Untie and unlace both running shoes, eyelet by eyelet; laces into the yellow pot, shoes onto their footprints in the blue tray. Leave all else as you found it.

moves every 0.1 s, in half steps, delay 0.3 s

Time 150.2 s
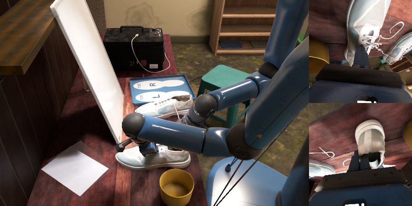C537 R519695437458590504488499401008e612633475 L500689425528588539483465592000e559629378

L489484538
L491492529
L495496514
hold
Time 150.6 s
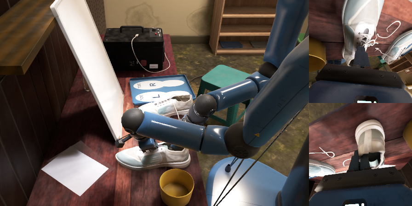C537 R519695437458591504488499401008e612633475 L499686431528588538483465592000e556628380

hold
hold
hold
hold
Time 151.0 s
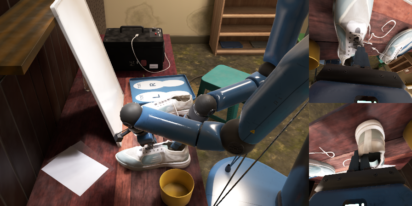C537 R519695437458591504488499401008e612633475 L498685433528588539483465592000e556628381

hold
hold
L500500500500500500510
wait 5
L502492500
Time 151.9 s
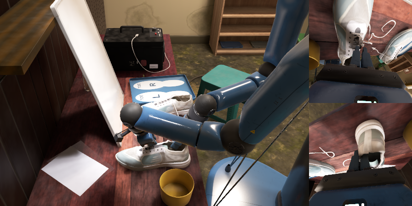C537 R519695437458591504488499401008e612633475 L498685433528588539483465592010e556628381

L508474498
L522472488
L543490466
L547514459
L526532473
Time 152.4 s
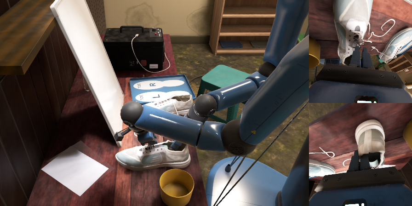C537 R519695437458591504488499401008e612633475 L500682433528588539483465592010e558629380

L499536490
L481524497
L471512499
L471508499
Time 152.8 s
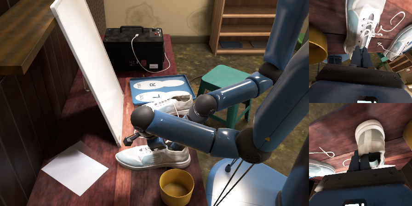C537 R519695437458590504488499401008e612633475 L507687426528588539483465592010e565631376

L477508500
L489508499
hold
hold
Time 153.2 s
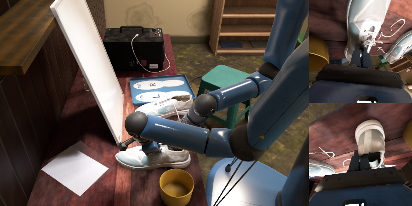C537 R519695437458590504488499401008e612633475 L501689426529588539483465592010e559629378

L500502500500500500490
hold
hold
hold
hold
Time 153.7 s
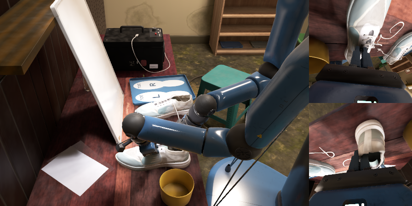C537 R519695437458590504488499401008e612633475 L500689425528588539483465592010e559629378

hold
L501500504
L497490511
L489480523
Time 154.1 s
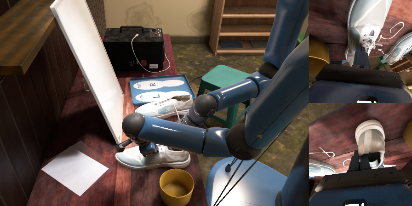C537 R519695437458590504488499401008e612633475 L500689425528588539483465592000e559629378

L473480540
L461488551
L462494547
L473498534
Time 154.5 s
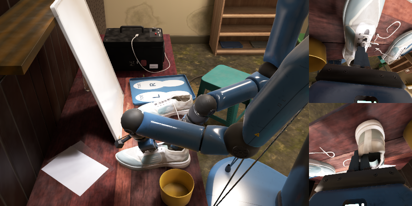C537 R519695437458590504488499401008e612633475 L498686430528588539483465592000e555628380

L484498518
hold
hold
L500500500
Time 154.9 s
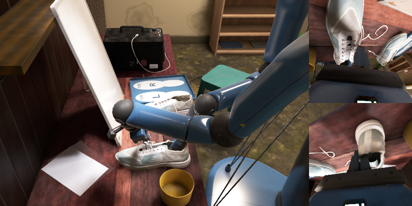C537 R519695437458591504488499401008e612633475 L491685438529588539483465592000e548624385

hold
hold
hold
L500500500500500500519
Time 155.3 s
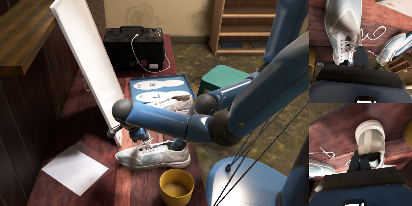C537 R519695437458590504487499401008e612633475 L492685438528588539483465592000e548624385

hold
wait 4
L500490500
L500470502
L513464495
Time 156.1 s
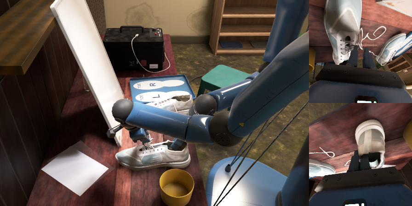C537 R519695437458590504488499401008e612633475 L492685438528588539483465592019e548624385

L533472477
L550488461
L559504454
L555510457
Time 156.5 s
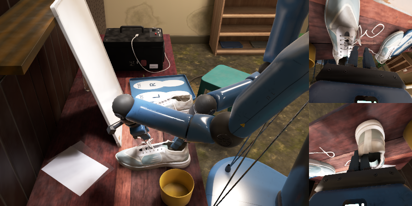C537 R519695437458590504488499401008e612633475 L494680437528588539483465592019e552626382

L541510467
L524506480
L510502491
hold
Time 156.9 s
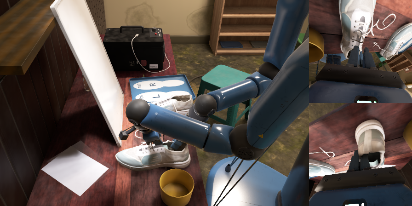C537 R519695437458590504488499401008e612633475 L507680427528588539483465592019e565631376

hold
L496522501500500500491
L494542500
L485536498
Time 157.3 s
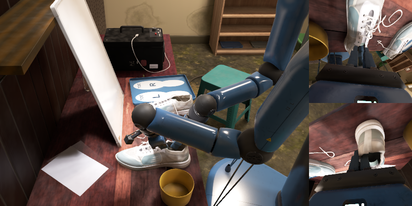C537 R519695437458590504488499401008e612633475 L508680426528588539483465592019e566631376

L473520499
L469512500
L471510499
L481508499
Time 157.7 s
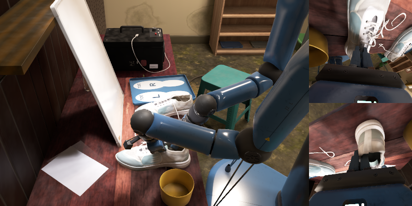C537 R519695437458590504488499401008e612633475 L505687426528588539483465592010e563630377

L494506500
hold
hold
L500502500500500500495
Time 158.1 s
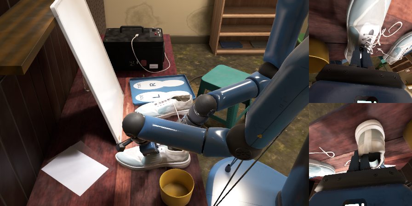C537 R519695437458590504488499401008e612633475 L500689426528588539483465592010e559629378

L500502500500500500495
L500502500500500500495
hold
hold
hold
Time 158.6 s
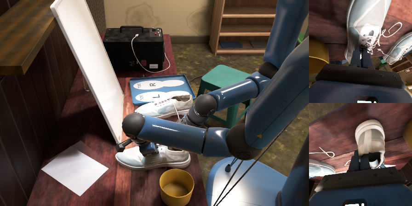C537 R519695437458590504488499401008e612633475 L500689425528588539483465592007e559629377

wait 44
L501498504
L499482513
L493460522500500502500
L483440539501500504500
L476432553500500506500
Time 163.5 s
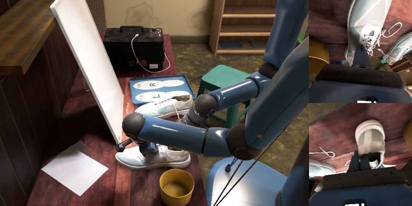C537 R519695437458590504488499401008e612633475 L500688427528588539483465592002e559629378

L471436563500500508500
L472456567500500506500
L475508558
L480556544
